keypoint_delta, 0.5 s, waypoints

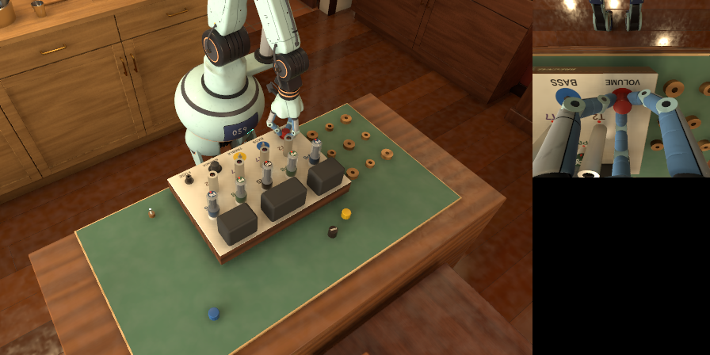R 83 913 951, 0 100 0, 100 0 8, 18, tips 0 -15 144, 16 9 144, -14 8 144. Base. Camera 999, 2 77 64, 100 -3 0

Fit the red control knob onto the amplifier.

R501502500490500499511501500t500531479i461478466m537479467 B500500500
